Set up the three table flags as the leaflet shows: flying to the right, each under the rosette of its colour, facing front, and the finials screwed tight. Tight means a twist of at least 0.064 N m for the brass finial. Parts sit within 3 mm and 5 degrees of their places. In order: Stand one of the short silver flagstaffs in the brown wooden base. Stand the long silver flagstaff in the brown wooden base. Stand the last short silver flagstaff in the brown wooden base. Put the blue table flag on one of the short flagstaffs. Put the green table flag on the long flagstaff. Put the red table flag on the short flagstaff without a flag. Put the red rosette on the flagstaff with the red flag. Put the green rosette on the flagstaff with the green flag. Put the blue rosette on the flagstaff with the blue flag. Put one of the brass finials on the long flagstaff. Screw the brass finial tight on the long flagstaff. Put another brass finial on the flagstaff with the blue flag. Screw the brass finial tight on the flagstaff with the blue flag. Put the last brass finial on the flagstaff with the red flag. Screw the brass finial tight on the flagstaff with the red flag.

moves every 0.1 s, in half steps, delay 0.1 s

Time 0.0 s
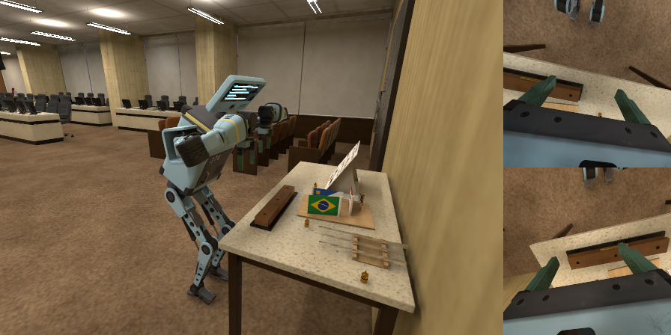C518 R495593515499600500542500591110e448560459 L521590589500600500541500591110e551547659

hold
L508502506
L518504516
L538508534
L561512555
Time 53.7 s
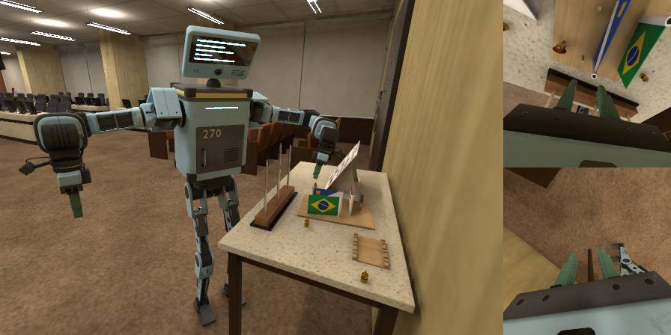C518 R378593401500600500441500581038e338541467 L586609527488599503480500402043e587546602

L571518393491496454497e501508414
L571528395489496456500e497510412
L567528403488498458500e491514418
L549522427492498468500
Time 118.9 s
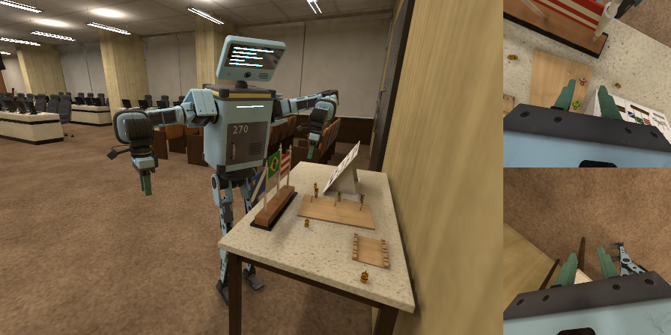C518 R411593438500600500441500580038e371542504 L580593554488599502513500599043e617518620

L520556492500430494500
L522556492500430494500
L520558494502430494500
L520556494502428494500e498516482
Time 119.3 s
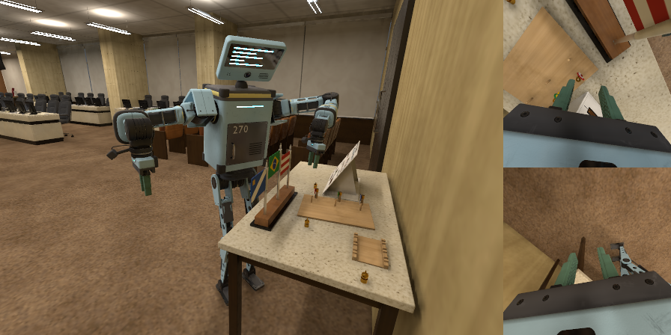C518 R411593438500600500441500580038e371542504 L585606553493600497462500592046e618523618

L520558494504428494500
L520556494504430494500
L518556494504432496500e500538484
L518548494502438498500e502542492
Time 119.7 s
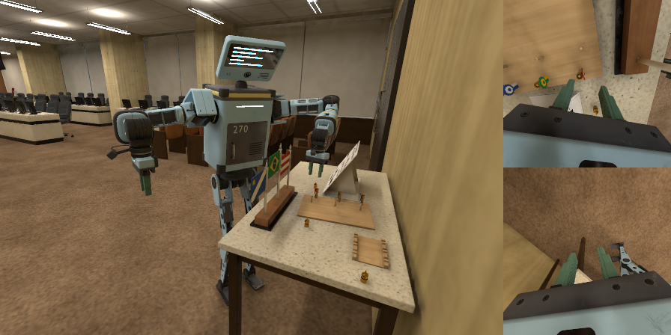C518 R411593438500600500441500580038e371542504 L589618552498600499420500560046e618528614

L514536498502454498500e500532494
L508522500502470498500
L504508498
L500504500500496500500
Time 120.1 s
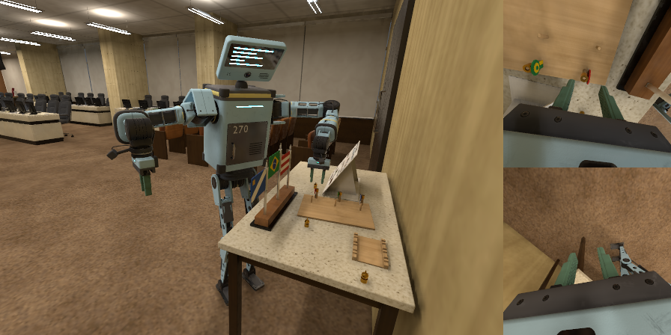C518 R411593438500600500441500580038e371542504 L592625552500600500406500533046e618533613

hold
L500500500
L500504500
L502520498
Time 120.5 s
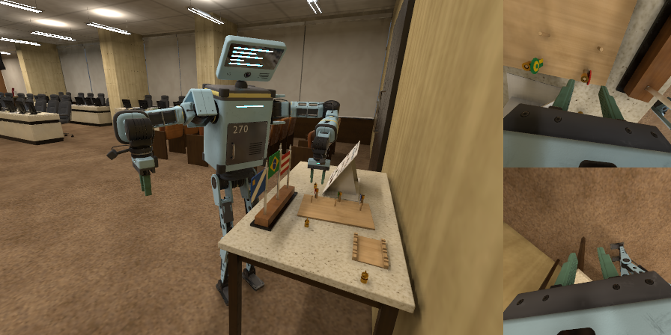C518 R411593438500600500441500580038e371542504 L592625552500600500405500532046e618533613

L502536496500500500497
L502542496
L502540498500500500497
L500530500
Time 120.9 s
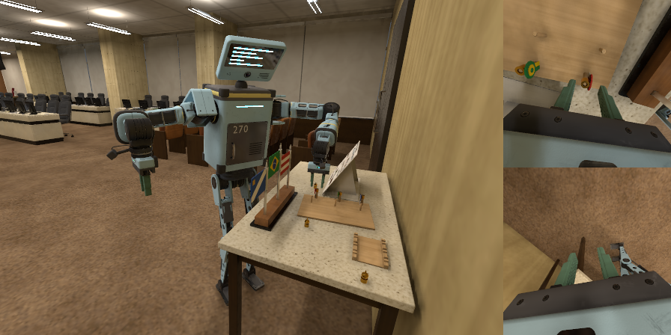C518 R411593438500600500441500580038e371542504 L592632551500600500405500532043e617536611

L500520500500500500496
hold
hold
hold
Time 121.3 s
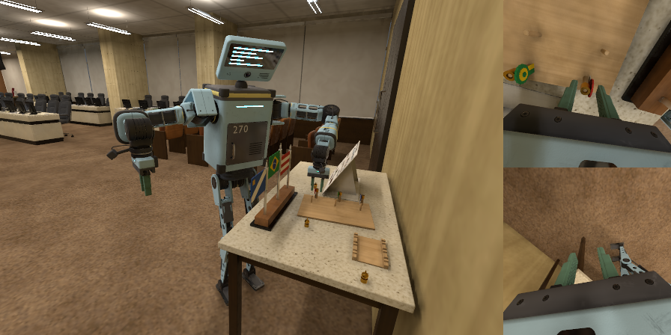C518 R411593438500600500441500580038e371542504 L592636551500600501405500533036e617539610

L500500500500500500497
hold
L500500500500500500497
hold
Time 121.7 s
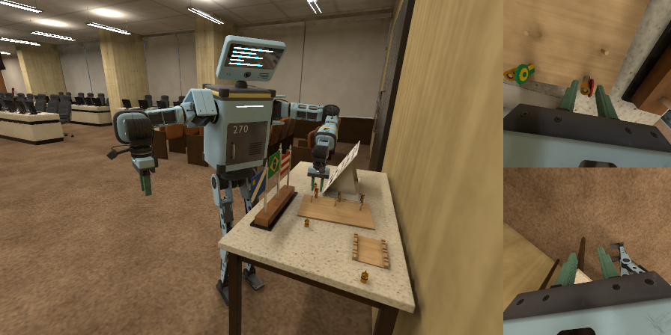C518 R411593438500600500441500580038e371542504 L592636551500600500405500533033e617539610

L500500500500500500497
hold
L500500500500500500497
hold
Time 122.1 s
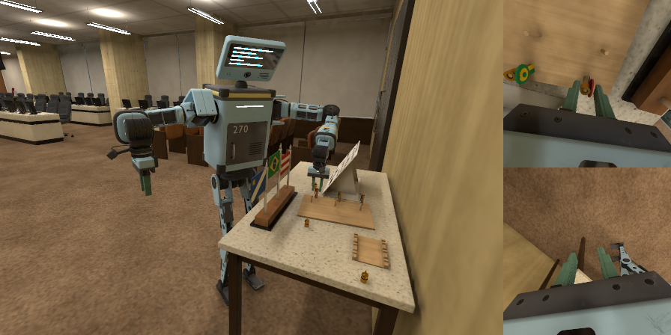C518 R411593438500600500441500580038e371542504 L592636551500600500405500533027e617539610

L500500500500500500497
hold
L500500500500500500497
hold
L500500500500500500497
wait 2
L500486500
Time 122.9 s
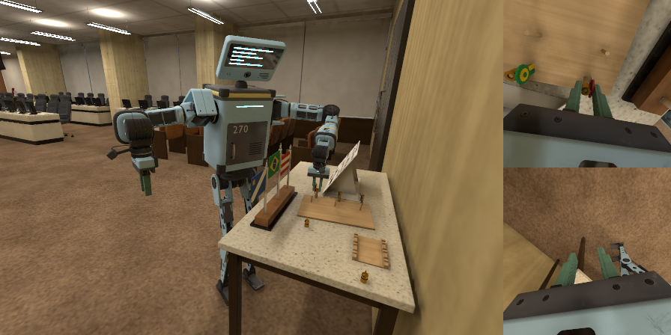C518 R411593438500600500441500580038e371542504 L592636551500600500405500533021e617539610

L500470500
L500458500
L500460500
L500476500
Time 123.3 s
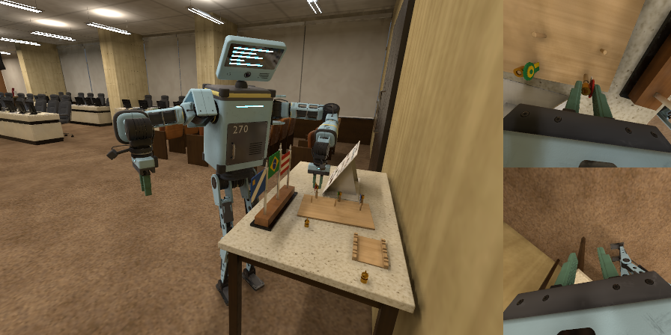C518 R411593438500600500441500580038e371542504 L592630551500600500405500533021e618535612

L500492500
hold
hold
L496484502e500484502
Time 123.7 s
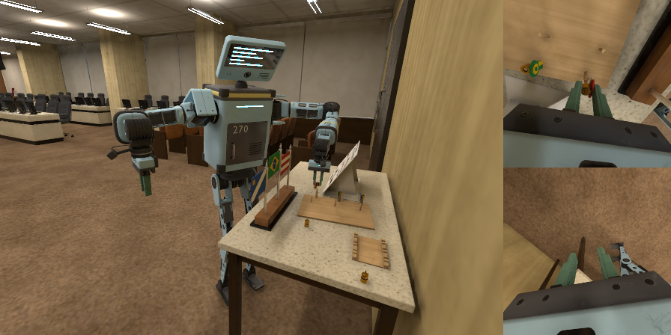C518 R411593438500600500441500580038e371542504 L592628551500600500405500532021e618535612

L490462504
L482430506500502500500
L474404510500504500500
L470388510500504500500
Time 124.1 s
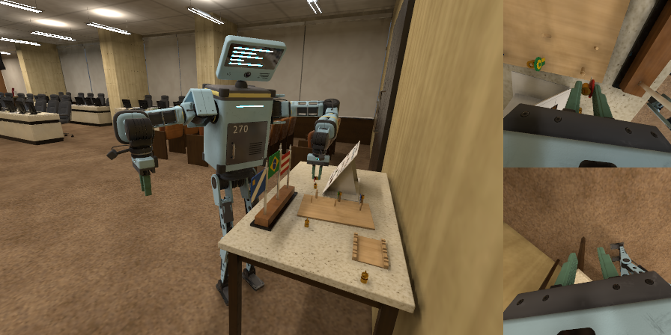C518 R411593438500600500441500580038e371542504 L588614552500600500406500534021e618528616

L468384512502504500500e498442518
L468384512502504500500e494440516
L468382512500504500500e492444518
L468380512500504500500e488446514
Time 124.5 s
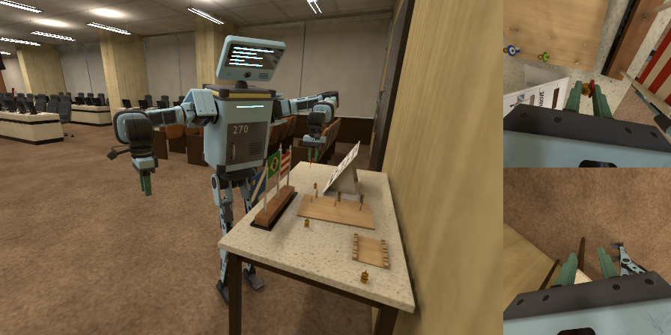C518 R411593438500600500441500580038e371542504 L582591554500600500407500536021e617519619

L468384512502504500500e486448508
L464384512502506500500e484446506
L458392514
L442420519502504500500
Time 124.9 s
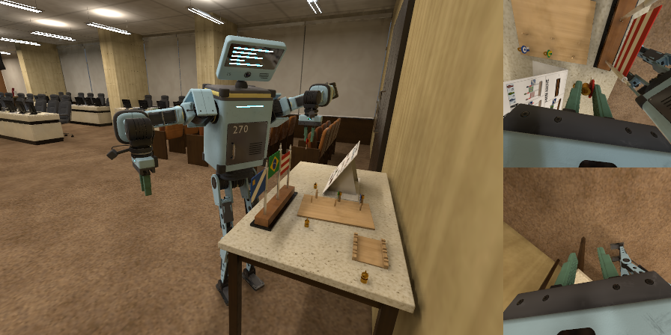C518 R411593438500600500441500580038e371542504 L573563557500600500408500540021e614504622

L424448525502504500500
L414480527502504500500
L418504525500504500500e478470468
L446522517
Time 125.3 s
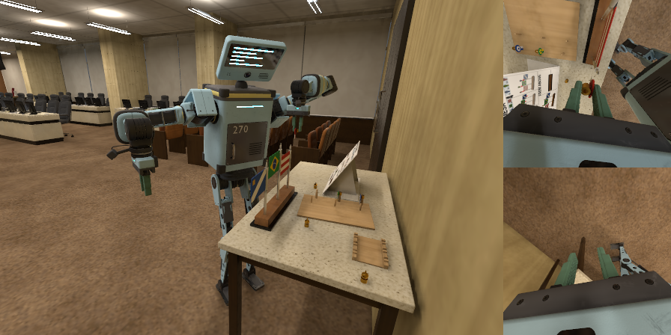C518 R411593438500600500441500580038e371542504 L556557562501600500410501543021e609497616

L478530508
L496524502
L500510500
hold
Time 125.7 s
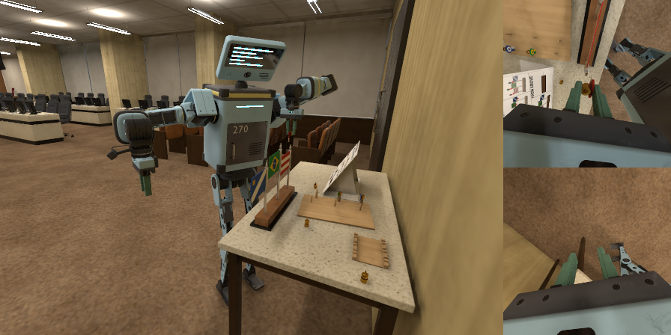C518 R411593438500600500441500580038e371542504 L553562563500600500410500543021e609497614

hold
hold
hold
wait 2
L500514496500498502500
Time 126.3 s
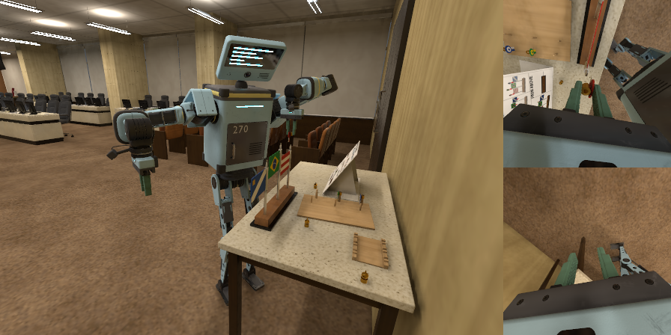C518 R411593438500600500441500580038e371542504 L553562563500600500410500543021e609497614

L500530494500496502500
L500540496500496500500
L500542500
L498540502
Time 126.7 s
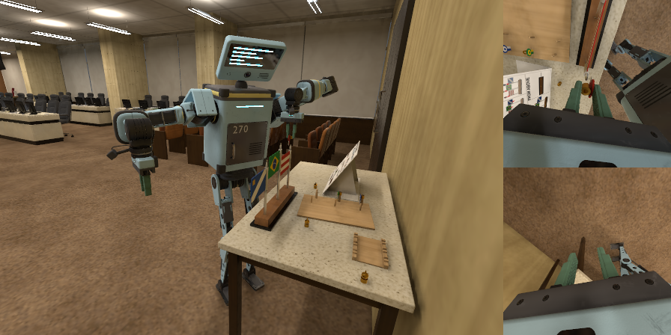C518 R411593438500600500441500580038e371542504 L553567562500600500409500541021e610500612

L498532500e504506494
L500522500
L500514500
L500510500
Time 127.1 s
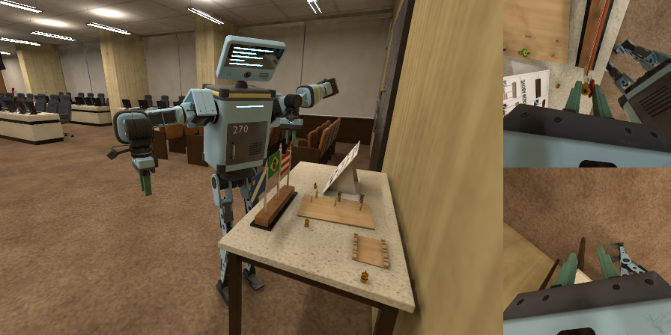C518 R411593438500600500441500580038e371542504 L553575562500600500409500541021e610502610

L500510500
L500510500
L500510500
L500506500
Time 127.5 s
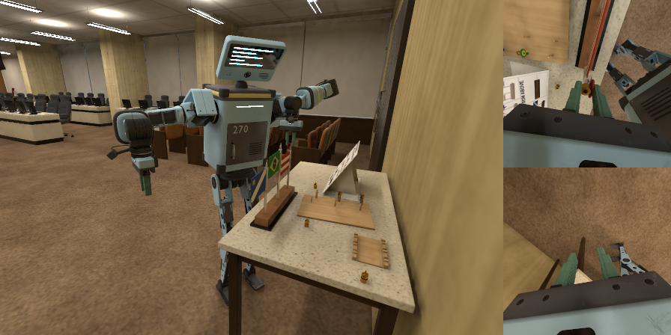C518 R411593438500600500441500580038e371542504 L553577562500600500409500541021e611503609

hold
hold
L500508500
L500514500
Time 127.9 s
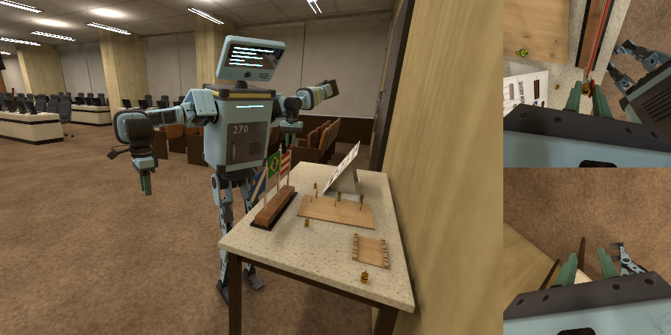C518 R411593438500600500441500580038e371542504 L553577562500600500409500541021e611503609

L500516500
L500514500
L500514500
L500514500
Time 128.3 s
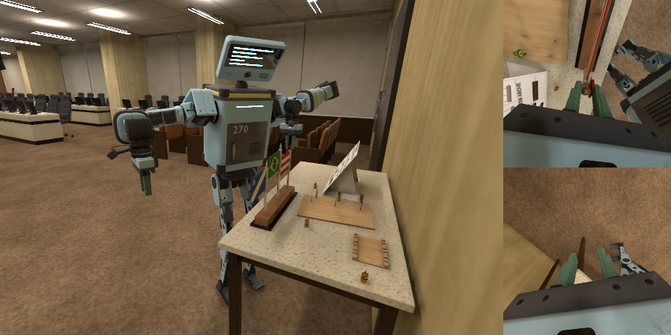C518 R411593438500600500441500580038e371542504 L553581562500600500409500541021e611506608

hold
L500506500
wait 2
L500506500500500502517
hold
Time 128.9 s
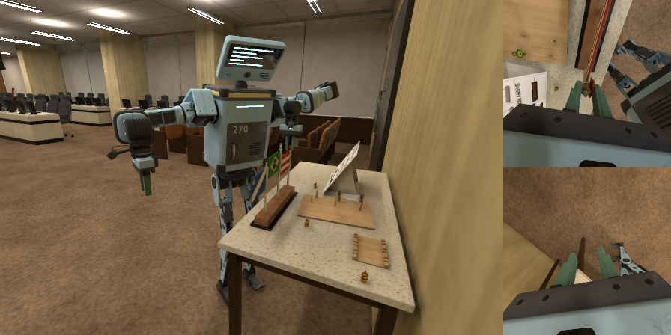C518 R411593438500600500441500580038e371542504 L553582562500600500409500541021e611506608

hold
hold
hold
hold
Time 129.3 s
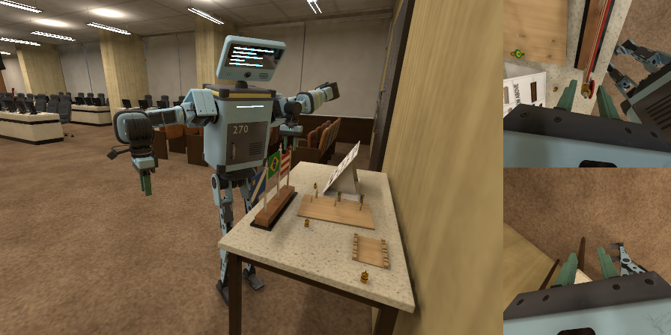C518 R411593438500600500441500580038e371542504 L553583562499600500409499541038e611506608

hold
L500488498
L502472498
L506452498
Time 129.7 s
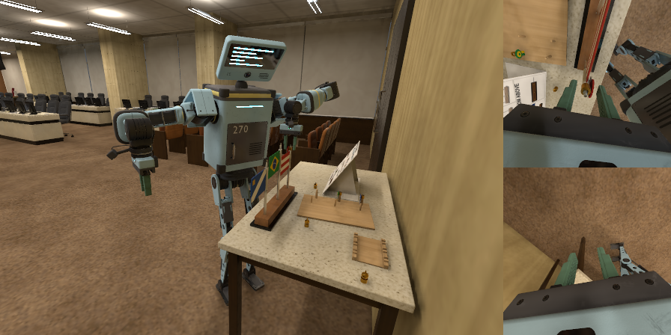C518 R411593438500600500441500580038e371542504 L553581562499600500409499541038e611506608

L514440498
L538450488e504486536
L566468477500498500500e510500540
L592486469e516516542
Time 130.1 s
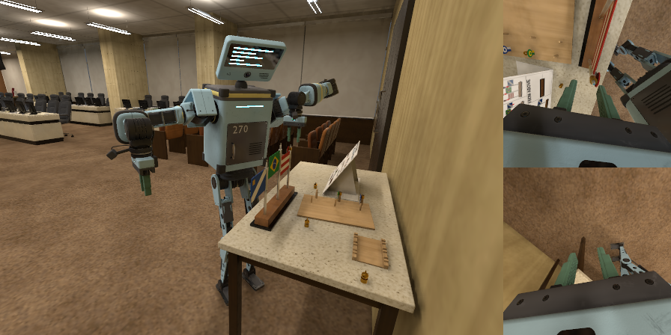C518 R411593438500600500441500580038e371542504 L561569559499600500408499540038e612503616

L604498465500498498500
L602512465500498498500
L596530467500498500503
L584550471500498500500
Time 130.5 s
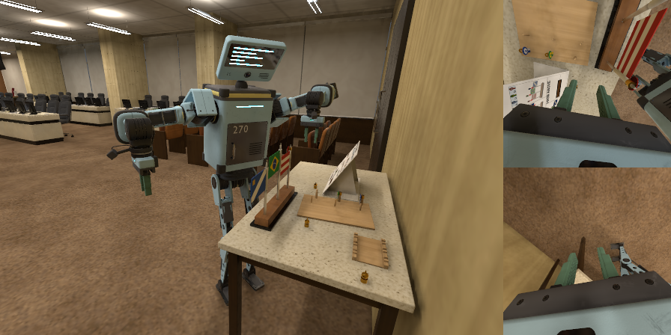C518 R411593438500600500441500580038e371542504 L581571553499600500408499539039e615507621

L576568475500498498503
L566584477500498498500e508534490
L560594479e506536486
L558600479498498498500e506542482
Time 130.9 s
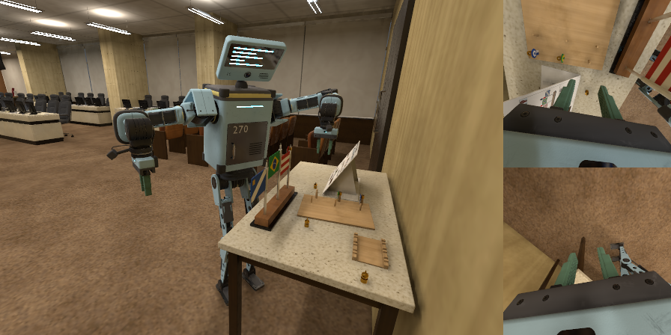C518 R411593438500600500441500580038e371542504 L598589548499600501407499538044e617517620

L556602481498496498500e504544480
L556604481
L554598479498498500505
L552596481
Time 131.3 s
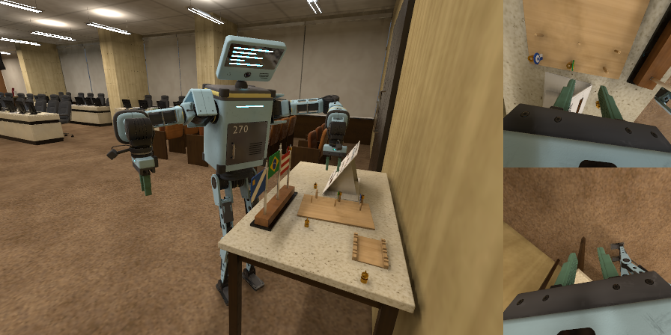C518 R411593438500600500441500580038e371542504 L611610544499600500407499535046e618527615

L548588481
L536566484500498500497
L520542490
L508520494
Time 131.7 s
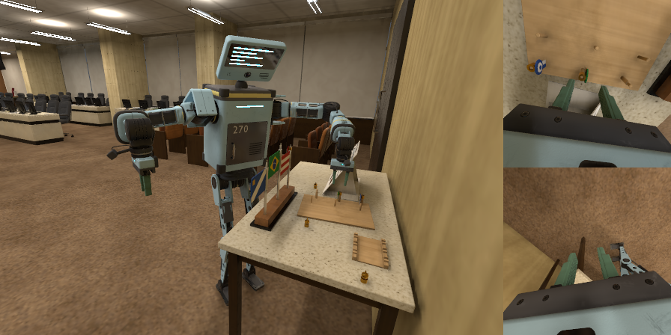C518 R411593438500600500441500580038e371542504 L619625542499600501406499535046e617536610

L502506498498500498500
hold
L500500500
hold
